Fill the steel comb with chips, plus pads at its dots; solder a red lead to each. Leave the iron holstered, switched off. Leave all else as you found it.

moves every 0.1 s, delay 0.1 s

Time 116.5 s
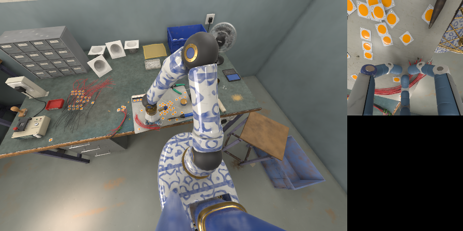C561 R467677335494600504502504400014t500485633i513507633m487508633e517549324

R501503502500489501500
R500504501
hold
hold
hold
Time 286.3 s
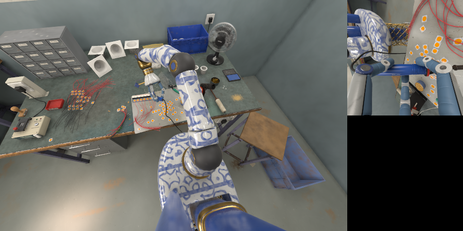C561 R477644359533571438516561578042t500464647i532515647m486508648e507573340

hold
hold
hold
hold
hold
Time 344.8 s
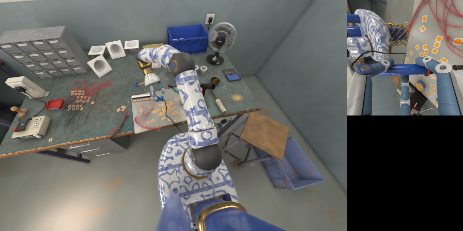C561 R477644359533571438516561578042t500464647i532515647m486508648e507573340

hold
hold
hold
hold
hold
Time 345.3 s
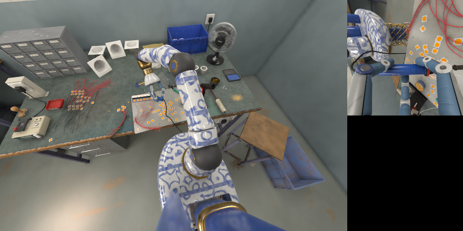C561 R477644359533571438516561578042t500464647i532515647m486508648e507573340

hold
hold
hold
hold
hold
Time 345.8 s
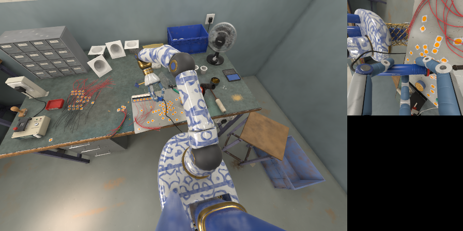C561 R477644359533571438516561578042t500464647i532515647m486508648e507573340

hold
hold
hold
hold
hold
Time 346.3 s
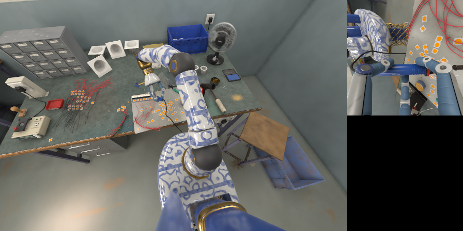C561 R477644359533571438516561578042t500464647i532515647m486508648e507573340

hold
hold
hold
hold
hold
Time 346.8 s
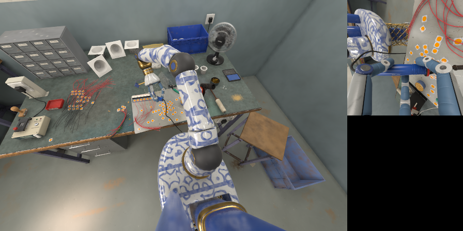C561 R477644359533571438516561578042t500464647i532515647m486508648e507573340

hold
hold
hold
hold
hold
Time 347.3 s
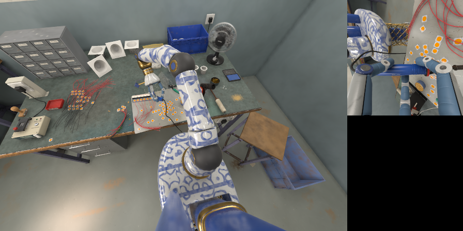C561 R477644359533571438516561578042t500464647i532515647m486508648e507573340

hold
hold
hold
hold
hold
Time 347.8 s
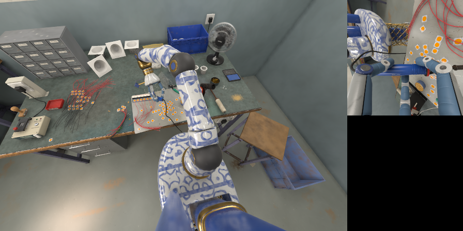C561 R477644359533571438516561578042t500464647i532515647m486508648e507573340

hold
hold
hold
hold
hold
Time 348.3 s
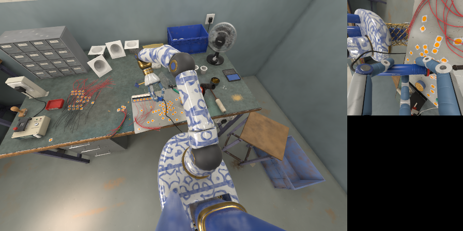C561 R477644359533571438516561578042t500464647i532515647m486508648e507573340

hold
hold
hold
hold
hold
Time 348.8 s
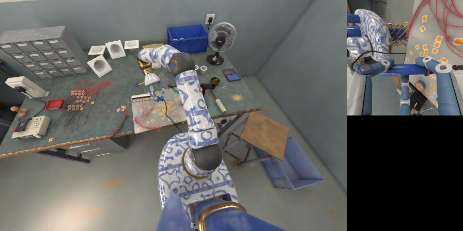C561 R477644359533571438516561578042t500464647i532515647m486508648e507573340

hold
hold
hold
hold
hold
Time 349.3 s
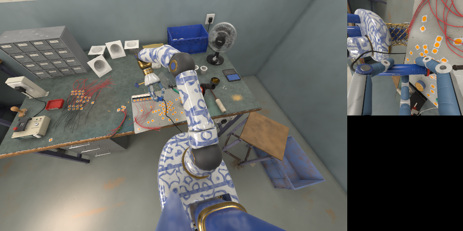C561 R477644359533571438516561578042t500464647i532515647m486508648e507573340

hold
hold
hold
hold
hold
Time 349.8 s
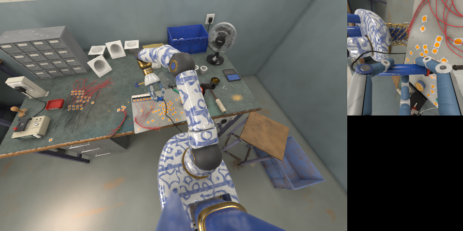C561 R477644359533571438516561578042t500464647i532515647m486508648e507573340

hold
hold
hold
hold
hold
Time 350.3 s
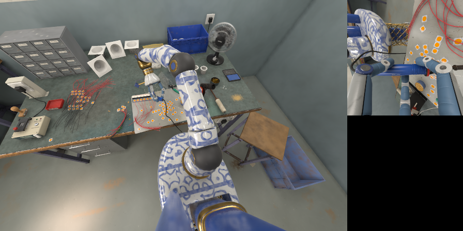C561 R477644359533571438516561578042t500464647i532515647m486508648e507573340

hold
hold
hold
hold
hold
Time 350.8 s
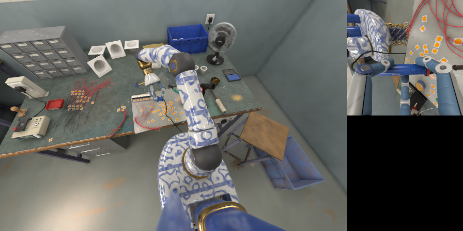C561 R477644359533571438516561578042t500464647i532515647m486508648e507573340

hold
hold
hold
hold
hold
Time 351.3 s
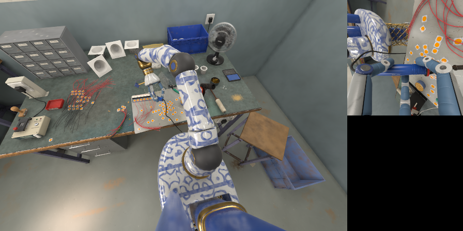C561 R477644359533571438516561578042t500464647i532515647m486508648e507573340

hold
hold
hold
hold
hold
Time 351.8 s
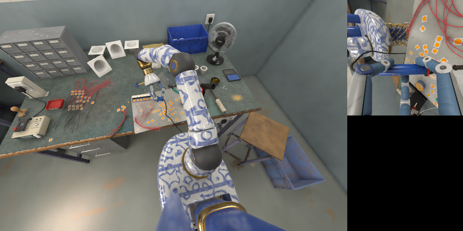C561 R477644359533571438516561578042t500464647i532515647m486508648e507573340

hold
hold
hold
hold
hold
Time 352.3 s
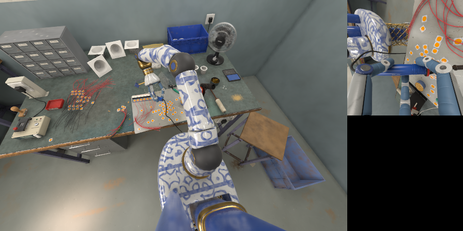C561 R477644359533571438516561578042t500464647i532515647m486508648e507573340

hold
hold
hold
hold
hold
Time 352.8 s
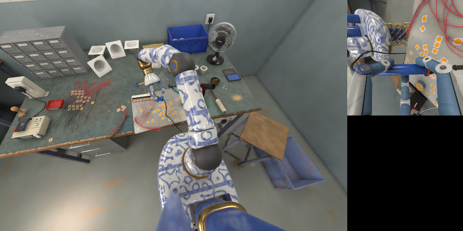C561 R477644359533571438516561578042t500464647i532515647m486508648e507573340

hold
hold
hold
hold
hold
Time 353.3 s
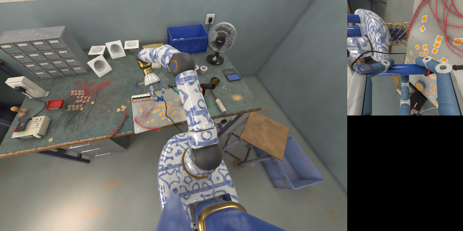C561 R477644359533571438516561578042t500464647i532515647m486508648e507573340

hold
hold
hold
hold
hold
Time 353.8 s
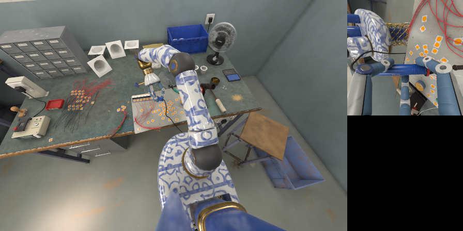C561 R477644359533571438516561578042t500464647i532515647m486508648e507573340

hold
hold
hold
hold
hold
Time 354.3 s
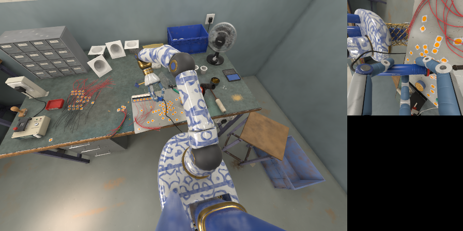C561 R477644359533571438516561578042t500464647i532515647m486508648e507573340

hold
hold
hold
hold
hold
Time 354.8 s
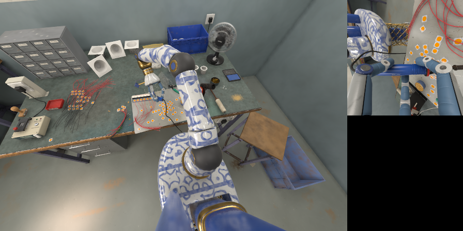C561 R477644359533571438516561578042t500464647i532515647m486508648e507573340

hold
hold
hold
hold
hold
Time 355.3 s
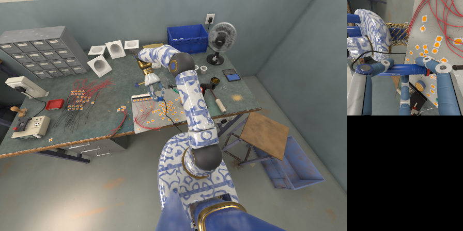C561 R477644359533571438516561578042t500464647i532515647m486508648e507573340

hold
hold
hold
hold
hold
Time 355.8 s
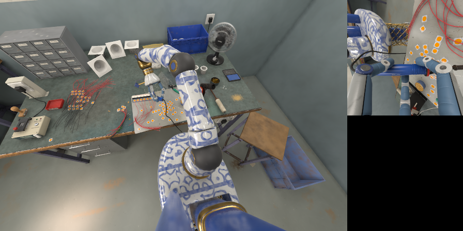C561 R477644359533571438516561578042t500464647i532515647m486508648e507573340

hold
hold
hold
hold
hold
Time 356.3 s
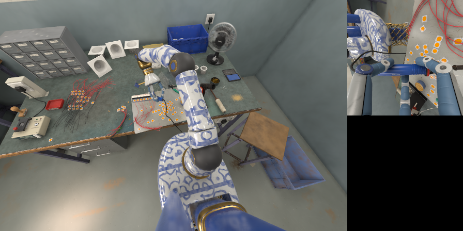C561 R477644359533571438516561578042t500464647i532515647m486508648e507573340

hold
hold
hold
hold
hold
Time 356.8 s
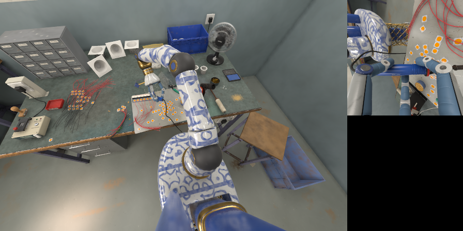C561 R477644359533571438516561578042t500464647i532515647m486508648e507573340

hold
hold
hold
hold
hold
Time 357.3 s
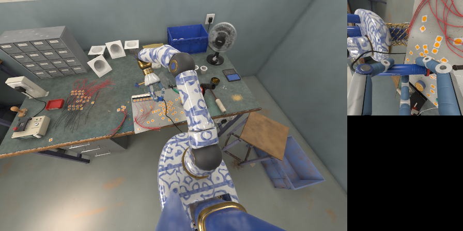C561 R477644359533571438516561578042t500464647i532515647m486508648e507573340

hold
hold
hold
hold
hold
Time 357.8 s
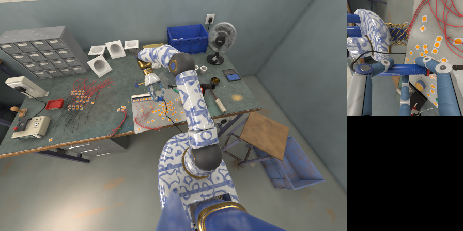C561 R477644359533571438516561578042t500464647i532515647m486508648e507573340

hold
hold
hold
hold
hold
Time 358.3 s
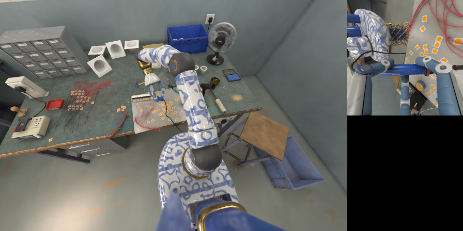C561 R477644359533571438516561578042t500464647i532515647m486508648e507573340

hold
hold
hold
hold
hold
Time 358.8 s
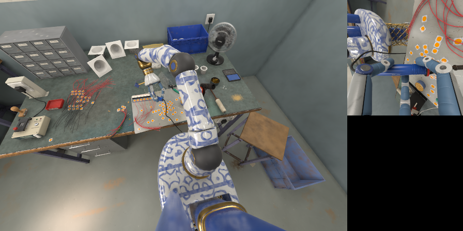C561 R477644359533571438516561578042t500464647i532515647m486508648e507573340

hold
hold
hold
hold
hold
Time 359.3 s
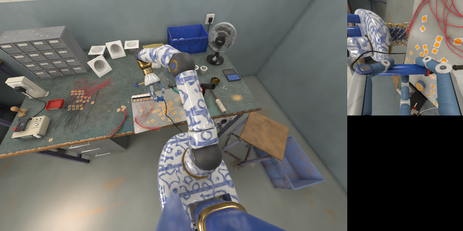C561 R477644359533571438516561578042t500464647i532515647m486508648e507573340

hold
hold
hold
hold
hold
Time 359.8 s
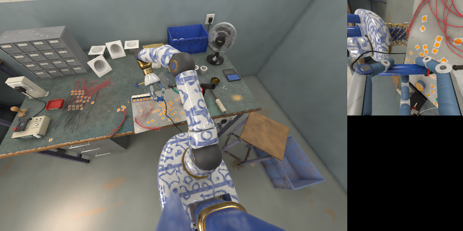C561 R477644359533571438516561578042t500464647i532515647m486508648e507573340

hold
hold
hold
hold
hold
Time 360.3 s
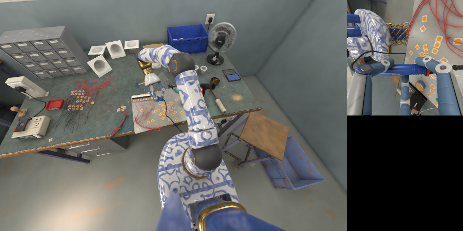C561 R477644359533571438516561578042t500464647i532515647m486508648e507573340

hold
hold
hold
hold
hold
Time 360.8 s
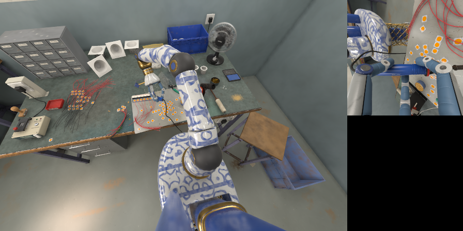C561 R477644359533571438516561578042t500464647i532515647m486508648e507573340

hold
hold
hold
hold
hold
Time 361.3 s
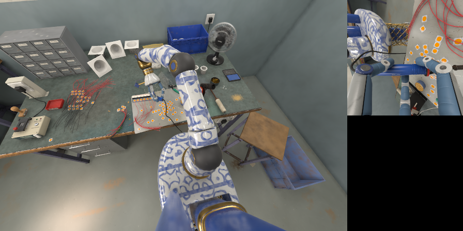C561 R477644359533571438516561578042t500464647i532515647m486508648e507573340

hold
hold
R504509503
R507518506
R507517506
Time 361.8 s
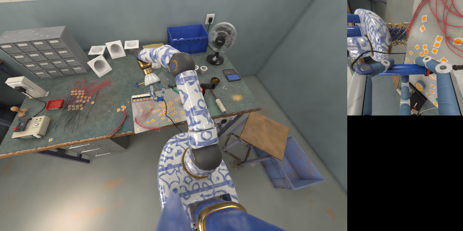C561 R478645359533571438516561578042t500464647i532515647m486508648e507573341

R503509503
R501503501
hold
hold
hold
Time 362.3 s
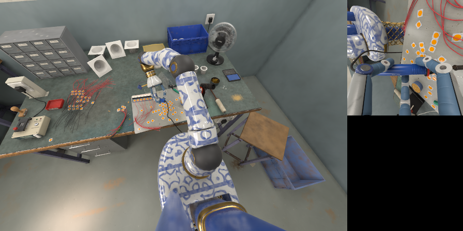C561 R479650361533571438516561578042t500464647i532515647m486508648e508576342

hold
hold
hold
R500500500
hold
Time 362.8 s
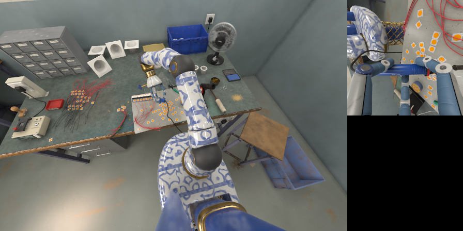C561 R479650361533571438516561578042t500464647i532515647m486508648e508576342

hold
hold
hold
R500500500
hold
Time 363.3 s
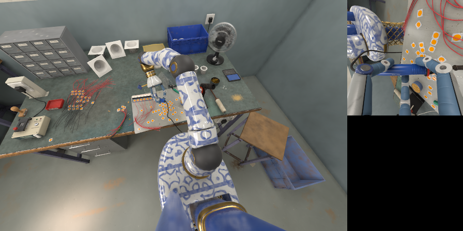C561 R479650361533571438516561578042t500464647i532515647m486508648e508576342

hold
R501500500
hold
R500500500
hold
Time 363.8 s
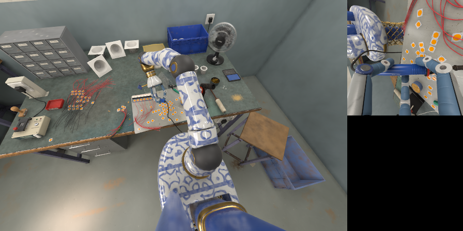C561 R480650361533571438516560578042t500464647i532515647m486508648e508576342

hold
hold
R501500500
hold
R500500500499501500500
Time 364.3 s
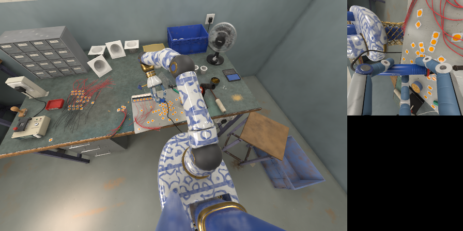C561 R479650361533571438516560578042t500464647i532515647m486508648e508576342

hold
hold
hold
hold
hold
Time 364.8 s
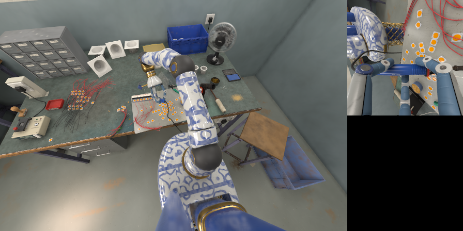C561 R479650361532571437517561577042t500464647i532515647m486508648e508577342

hold
hold
hold
hold
hold
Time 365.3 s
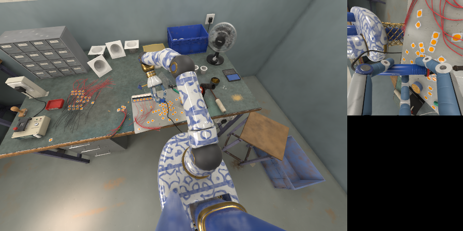C561 R479650361532571437517561577042t500464647i532515647m486508648e508577342

hold
hold
hold
hold
hold
